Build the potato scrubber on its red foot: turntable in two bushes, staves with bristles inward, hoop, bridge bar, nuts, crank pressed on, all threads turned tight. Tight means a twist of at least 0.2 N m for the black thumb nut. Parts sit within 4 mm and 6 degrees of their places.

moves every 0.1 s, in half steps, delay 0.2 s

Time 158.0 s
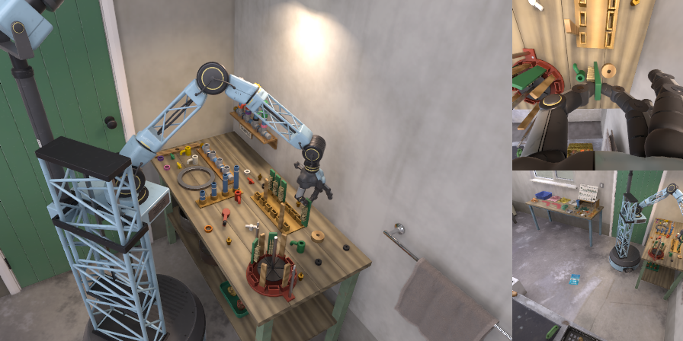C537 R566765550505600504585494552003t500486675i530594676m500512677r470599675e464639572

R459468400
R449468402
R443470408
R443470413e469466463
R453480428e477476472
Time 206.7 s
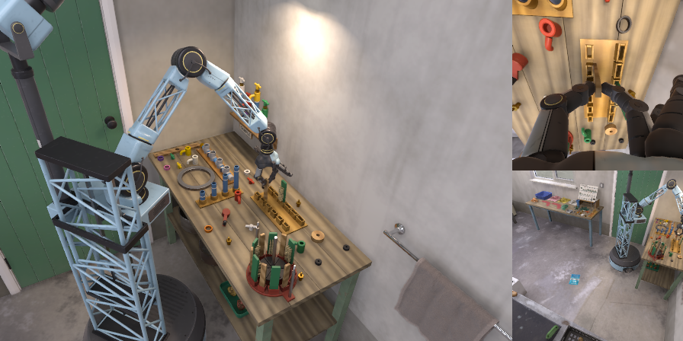C537 R524786611505600503586494550006t500485676i530624657m500514678r470620661e438636601

Rt500527485i500492506m500459474r500494505
R500488500i500492506r500493505
R500468500t500526486i500492505
R501446497i500492505r500496503
R500432493i500492505r500496503
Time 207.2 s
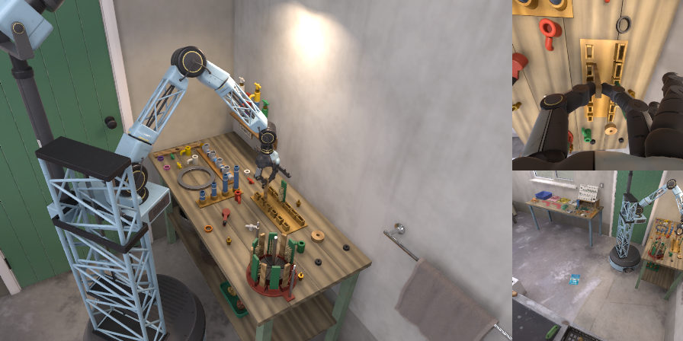C537 R524785611505600503586494550003t500486675i530612667m500513677r470611668e437635601

R506432472500502500500i500492505e473468477
R513438446500508500500i500492505r500499500e482470471
R518446421500510500500i500493504e493472464
R523448407500512500500
R526448400498512501500r500496502
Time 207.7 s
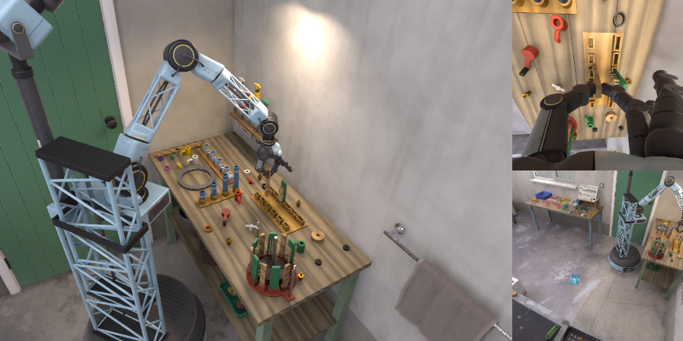C537 R525769604506600504588493548003t500486675i530600674m500513677r470606671e431628596

R525450398498514501500r500493504
R524452401498514501500
R525454398500514500500i500499500r500495503
R526454397500512500500
R526458397500512500500
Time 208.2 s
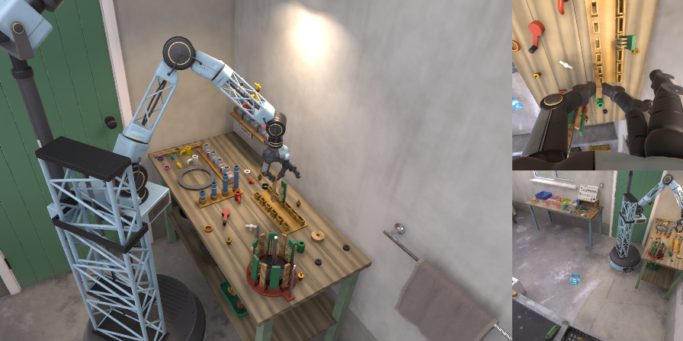C537 R531757579506600503592494537003t500486675i530597676m500513677r470601674e432622585

R525462395498514501500i500498500e515496471
R525466395498514501500e519500474
R526472393498514501500e525502472
R527476392500514500500e529502467
R526480390500514500500e533506469
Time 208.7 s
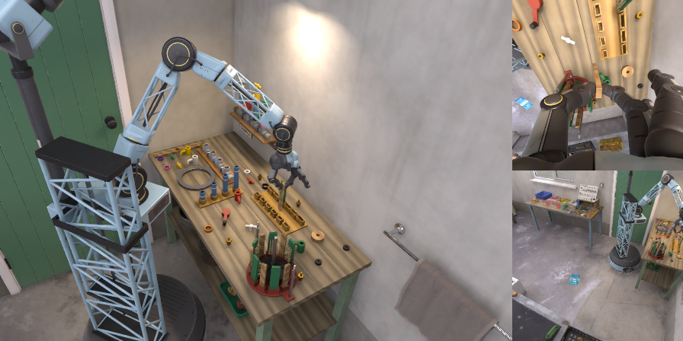C537 R538747554506600502596494527003t500486675i530594676m500513677r470599675e435619575

R527484392499514498500
R527488392499514498500
R528492389500514500500
R528494389498514501500
R526494390498516501500
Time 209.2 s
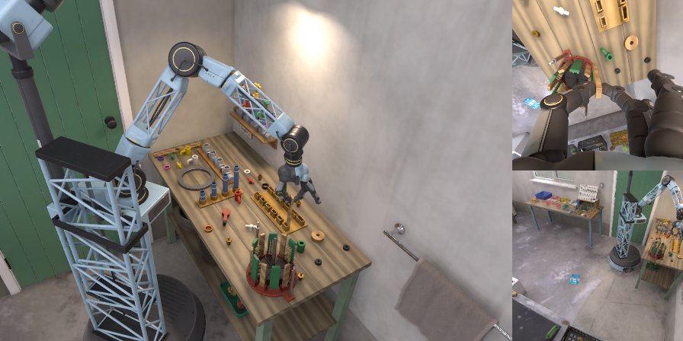C537 R544742526507600501599493515003t500486675i530594676m500513677r470599675e444621567

R524502401499514498500
R518518417499510498500
R515544445499506498500e542530484
R507572474e543534496
R502580492500502500500
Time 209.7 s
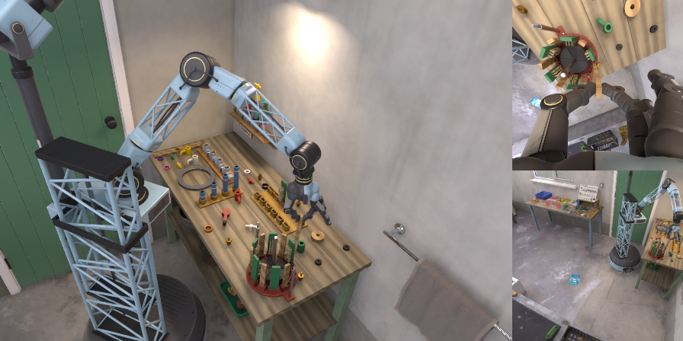C537 R550744501506600501600494504003t500486675i530594676m500513677r470599675e455626557

R499564498
R499538498
R499516503499500498500
R498506501
hold
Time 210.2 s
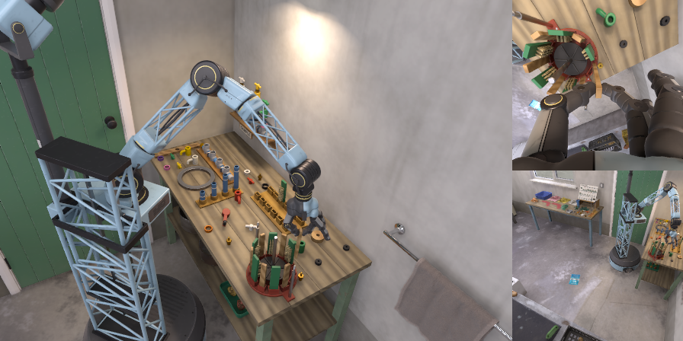C537 R551759499506600501600494502003t500486675i530594676m500513677r470599675e464633556

R500500500
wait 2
R497520499501500497500
R497542499501500494500
R497564499
R500572500
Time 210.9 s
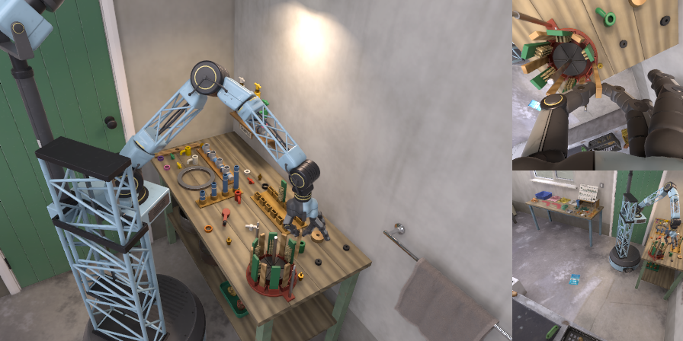C537 R551760499507600500600493502003t500486675i530594676m500513677r470599675e464633556

R500566500
R498552501e523524499
R499526498e513514501
R498510501e506506501
hold
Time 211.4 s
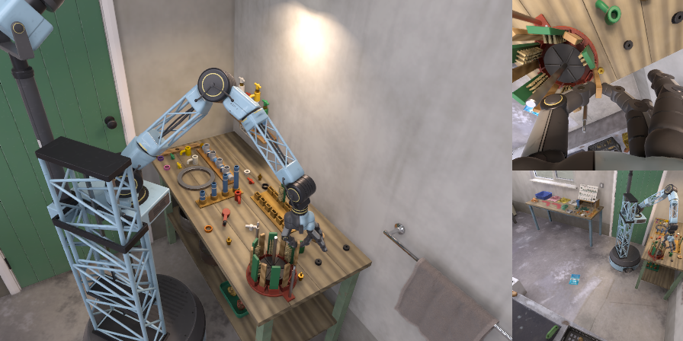C537 R551776499508600501600492502003t500486675i530594676m500513677r470599675e470638555

hold
hold
R500502500
R500506500
R500510500
R500512500
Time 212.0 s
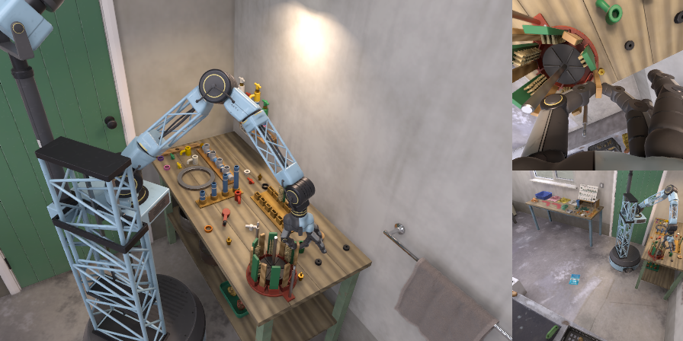C537 R550778499509600501600491502003t500486675i530594676m500513677r470599675e471639555

R500512500
R500512500
R500510500
R500510500
R498512501
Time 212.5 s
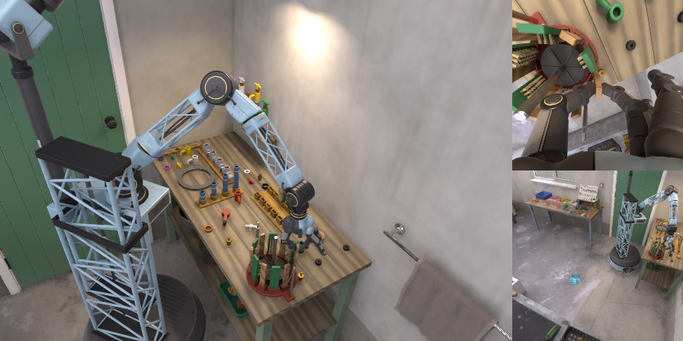C537 R551781499508600501600492502003t500486675i530594676m500513677r470599675e472641554

R500512500
R500512500
R500510500t500517492m500471485
R500510500t500504498m500493497
Rt500499500m500500501
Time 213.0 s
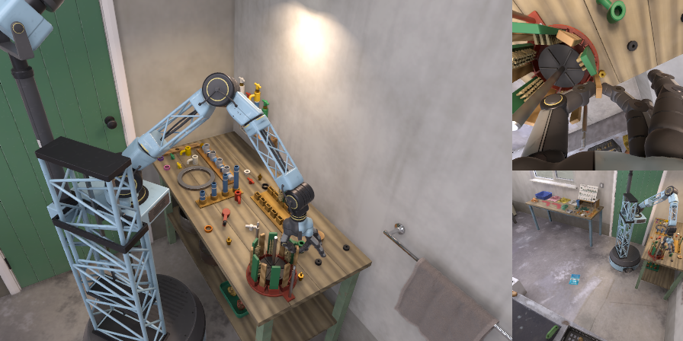C537 R551784499508600501600492502003t500486675i530594676m500513677r470599675e473642554

Rm500501500
R498500501t500499500
Rm500500499
Rt500496500i500504498m500503499r500503498
Rt500495500i500514493m500504500r500512492
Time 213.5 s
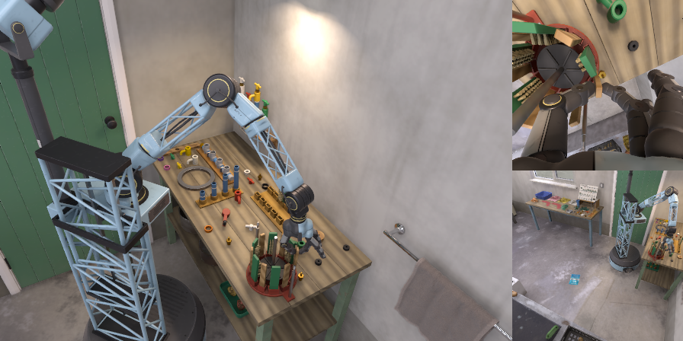C537 R551785499509600501600491502008t500484675i530594676m500515678r470599675e474643554

Rt500495500i500517491m500504500r500515491
Ri500520488r500516489
Ri500514491m500501500r500514489
R500494500i500511492r500506495
R500474500i500508494r500505496
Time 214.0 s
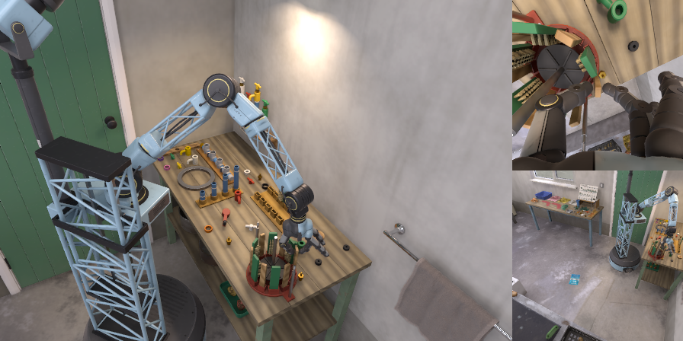C537 R551785499509600501600491502017t500479676i530611667m500519678r470615665e474642554

R498454501t500498500i500506495m500501500
R499438506500498500500r500505496
R499440520500496500500r500505496e470472517
R498458549501492502500i500502498m500501500r500505496e472478530
R496478579501490502500r500504496e471484540
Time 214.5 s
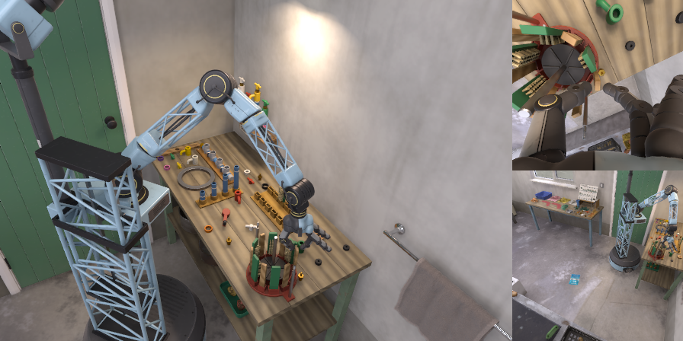C537 R550777500509600501600491503019t500477676i530623658m500520678r470619662e470639554

R494494601500486500500e471488547
R494498611500484500500r500502498
R492498617498484501500
R495498618498484501500
R493500619501484502500
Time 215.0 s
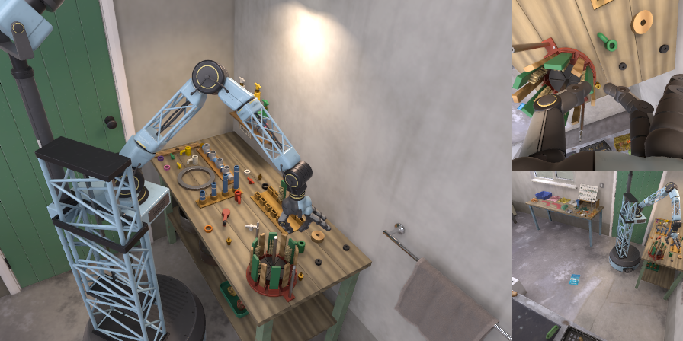C537 R549772519508600502599491512021t500477676i530622659m500521678r470624657e462634564

R493500619501484502500
R492500617501484502500e472500549
R493498619500484500500
R494498616500484500500
R494498616500484500500
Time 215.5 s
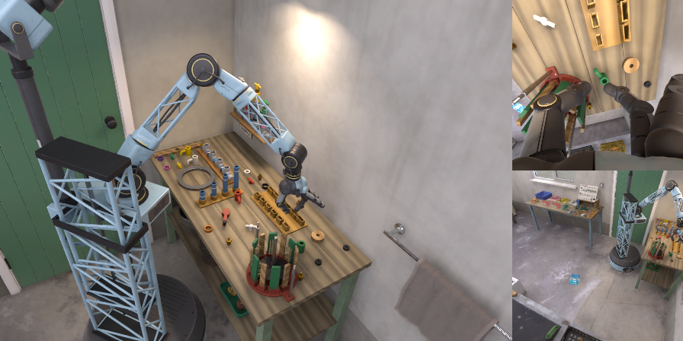C537 R548771548507600503596492526021t500477676i530622659m500521678r470625657e455633576

R494500616501484502500
R493500619501484502500
R495498618500484500500e479514549
R494498616500484500500
R493500614500484500500
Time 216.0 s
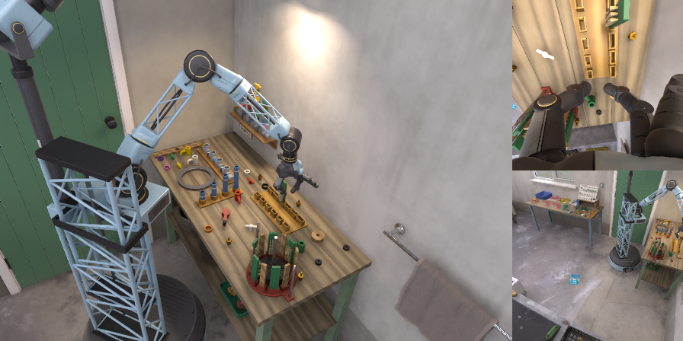C537 R547771578506600503592493539021t500477676i530622659m500521678r470625657e449634587

R494500604500486500500
R497506583500488500500
R495516558500492500500
R499528527
R500530507
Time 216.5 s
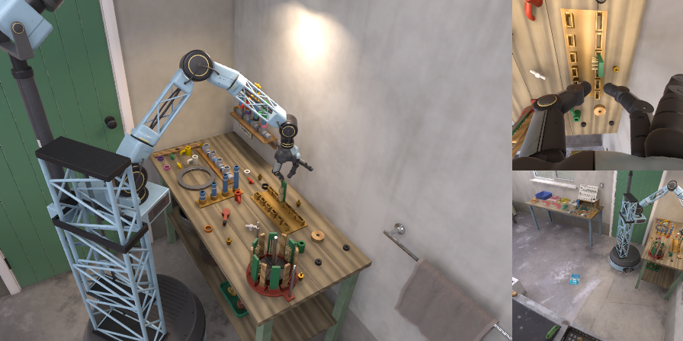C537 R545771605506600503586494550021t500477676i530622659m500521678r470625657e445638598

R500522500
R500510500
hold
hold
hold
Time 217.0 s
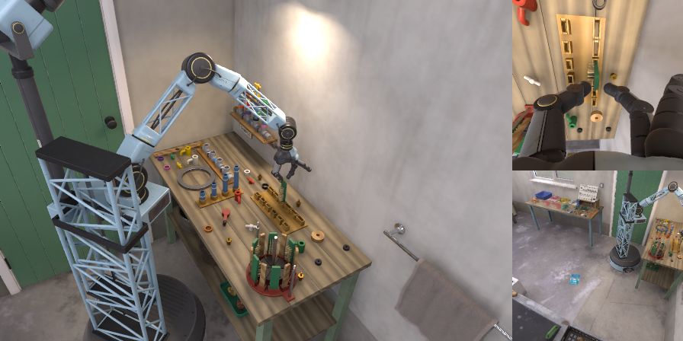C537 R545777608506600503585494552021t500477676i530622659m500521678r470625657e447641600

R500516500
R500532500
R500540500e515522512
R500532500t500501500m500498500e511518510
R498522501t500504500m500495500e507512507
R500512500e504506502
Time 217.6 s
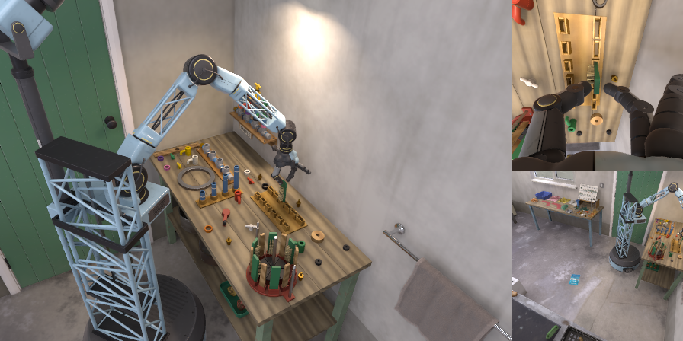C537 R545782608505600503585494552021t500477676i530622659m500521678r470625657e449643601

Rt500504500m500495500
Rt500504500m500495500
Rt500504500m500495500
Rt500504500m500495500
Rt500499500m500499499
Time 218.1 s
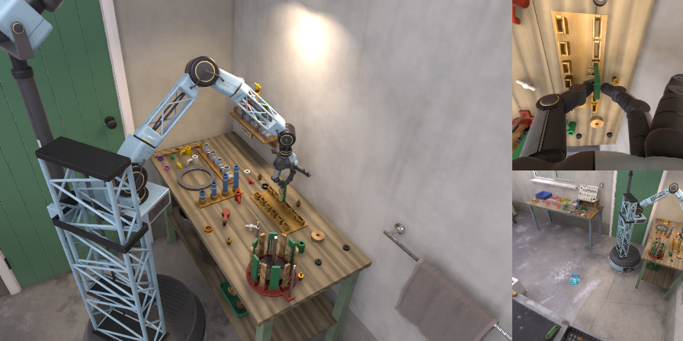C537 R545785608506600503585494552011t500481676i530622659m500515678r470625657e450645602

Rt500510496i500501499m500484492r500496503
Rt500520490i500497502m500469482r500493506
Rt500528485i500493505m500460475r500493506
Rt500526486i500492506r500492506
R500488500i500495504r500492506
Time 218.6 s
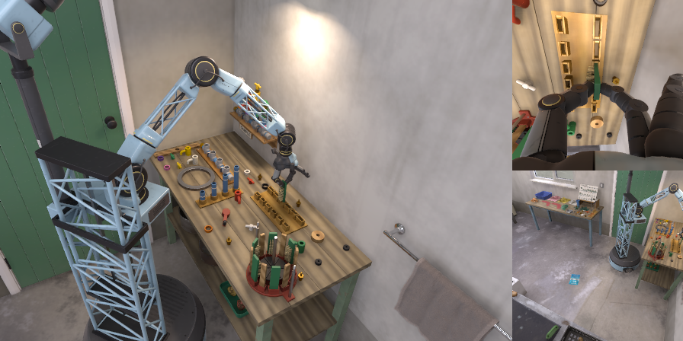C537 R545785608506600503585494552004t500484675i530618663m500511677r470620660e450645602

R499468498i500498501r500492506
R499450491500502500500r500492505
R500440478500506500500i500499500r500492505
R501442454501512502500i500495503r500492505
R503444427501518502500i500493504r500492505
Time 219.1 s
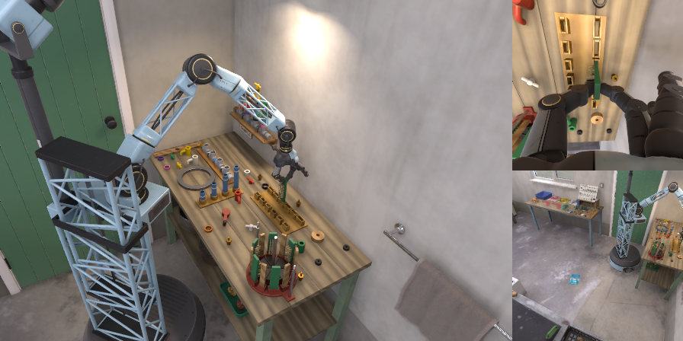C537 R545778607506600503586493551003t500484675i530609669m500511677r470608669e448642600

R503448405500524500500i500493504r500492504e489468469
R503448398498526501500
R502450396498526501500i500496502
R504448395498526501500i500496502r500497501
R502450394500526500500
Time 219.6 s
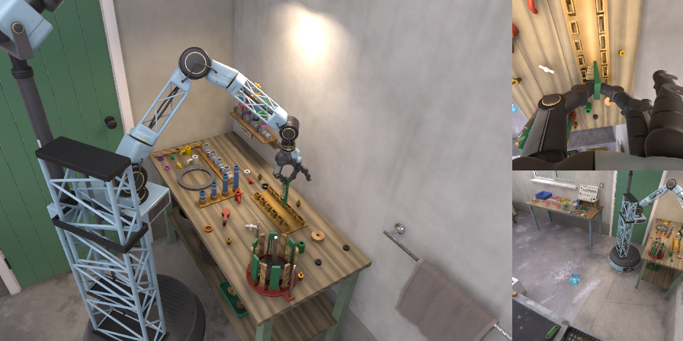C537 R546765587506600503593493535003t500484674i530601674m500511677r470597675e444634593

R502450396500526500500
R502454394498526501500e499484469
R504458392498526501500i500498501m500462477e504488473
R502462394498526501500e508492471
R502464389500528500500e510492467
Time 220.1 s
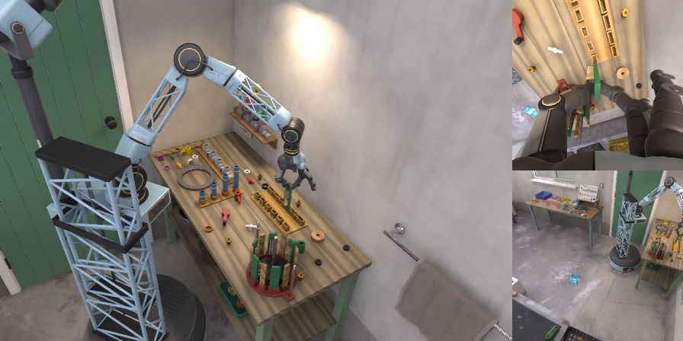C537 R546753560506600501599493513003t500484674i530598675m500511677r470595676e443627583

R502468389500528500500
R504472388498528501500
R504478388498528501500
R503482386498528501500
R503486384500528500500
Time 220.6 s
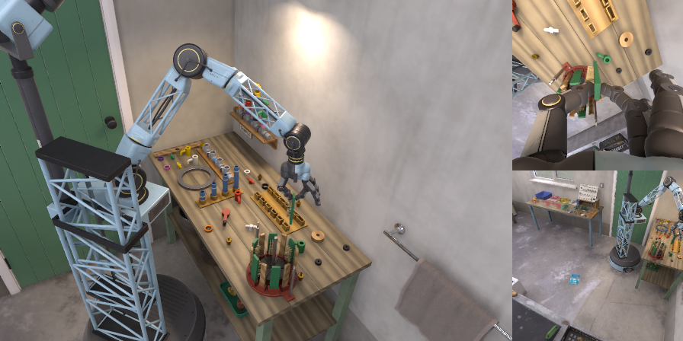C537 R547745533506600500599494489003t500485674i530597676m500511677r470595676e446625574

R503488384500528500500e536514467
R504490385500528500500e537516469
R504490388498528501500e539518468
R500500397498526501500e538518466
R501514413499522498500e538522471
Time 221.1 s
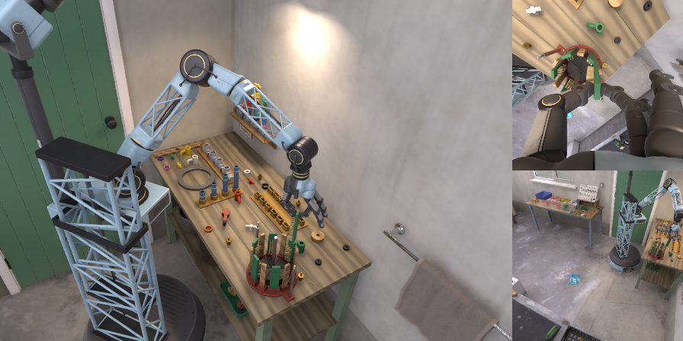C537 R548742504506600498593494465003t500485674i530597676m500511677r470595676e454627566

R501542442499514498500
R502570470
R501578490500502500500
R499566498
R498538501
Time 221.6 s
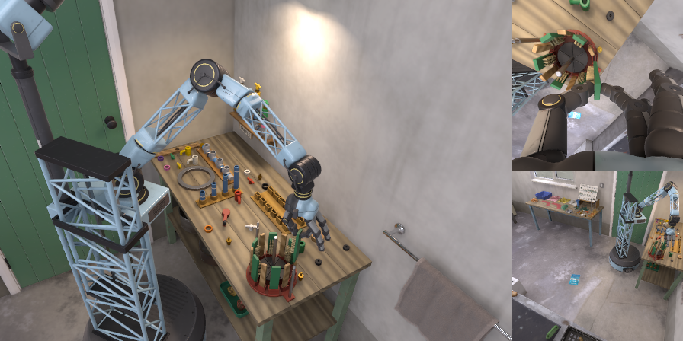C537 R548751488505600497588494453003t500485674i530597676m500511677r470595676e463633559

R498518501
hold
hold
hold
hold
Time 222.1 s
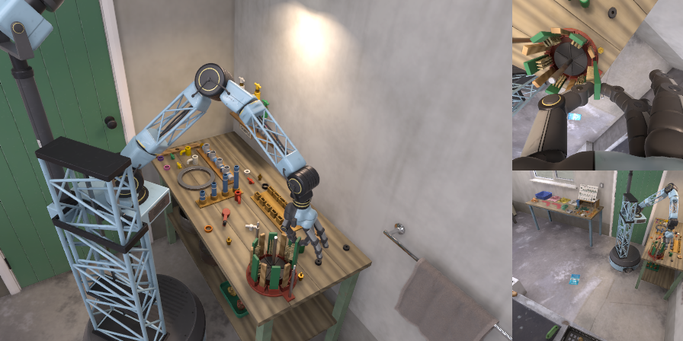C537 R548759488505600498588494452003t500485674i530596676m500511677r470595676e467637558

R501520502500502500500
R503542501
R503564501498502501500
R500570500e531534504
R498566501e528532503
R499550498e521524499
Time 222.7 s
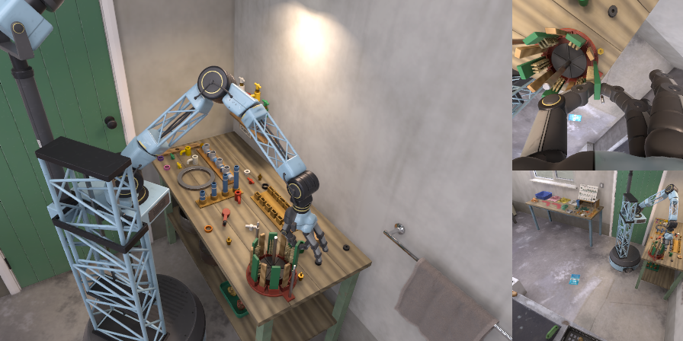C537 R549766488505600497587494451003t500485674i530597676m500511677r470595676e470640558

R500526500
R498508501
hold
hold
hold
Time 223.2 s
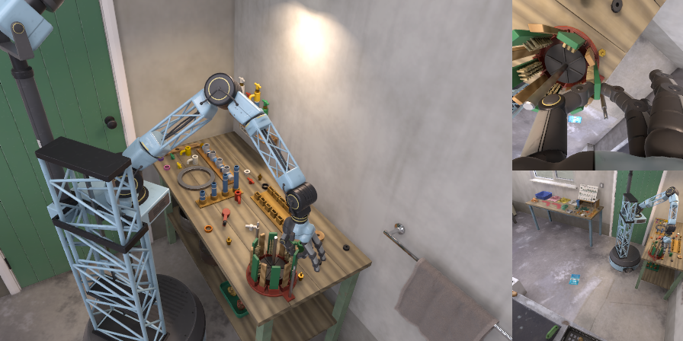C537 R548776488505600497587494451003t500485674i530596676m500511677r470595676e475645558

R500502500
R500506500
R500510500
R500512500
R500512500
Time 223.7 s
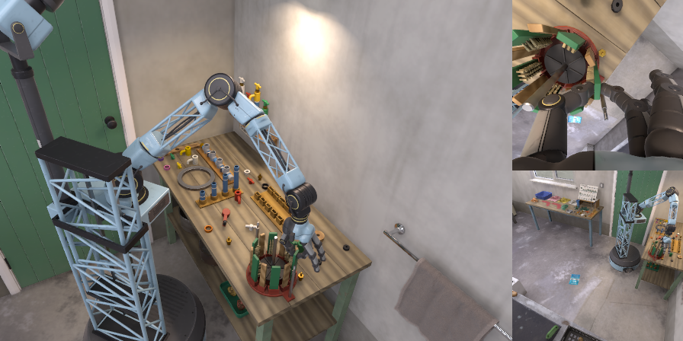C537 R548777488505600497587494451003t500485674i530596676m500511677r470595676e475645558

R500512500
R500510500
R498510501
R498512501
R500512500
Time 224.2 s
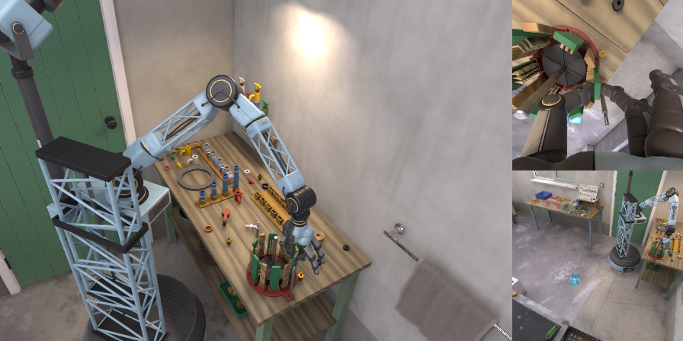C537 R548780488505600497587494451003t500485674i530596676m500511677r470595676e476646558

R500512500
R500510500t500517492m500474487
R498508501t500504499m500493498
R499506498t500499500m500500501
Rm500500499
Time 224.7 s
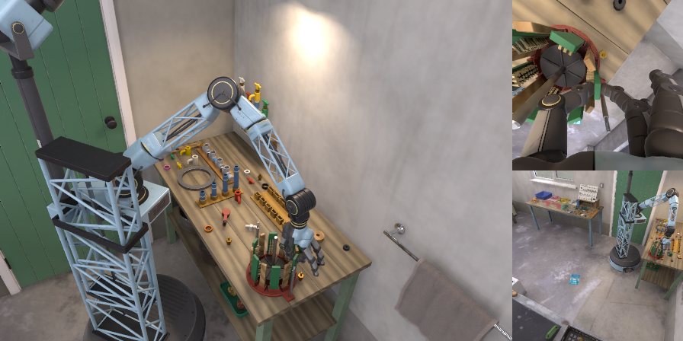C537 R548783488505600497587494451003t500484674i530596676m500511677r470595676e477648557

Rt500500499m500500499
Rt500500499m500500499
Rt500498499m500502499
Rt500498499m500502499
Rt500498500
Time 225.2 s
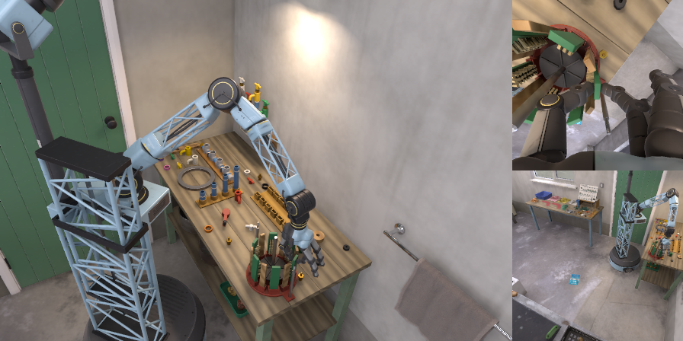C537 R548784488505600497587494451008t500482675i530596676m500514677r470595676e478648557

Ri500507497m500503500r500507497
R500486500t500494501i500516491m500507501r500518490
R500466500i500516490m500507501r500520488
R498442501i500512492m500506501r500518488
R498424501t500498501i500511492r500513490e470468510
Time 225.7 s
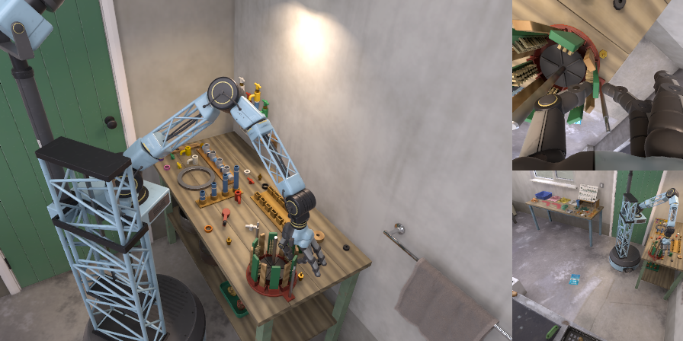C537 R548782488505600497587494451018t500478675i530607671m500519677r470606670e477648557

R501412502t500499501i500511491r500509493e469466511
R501410502i500508493r500506495e467466507
R500424500e473472503
R499444498i500505496
R499468498
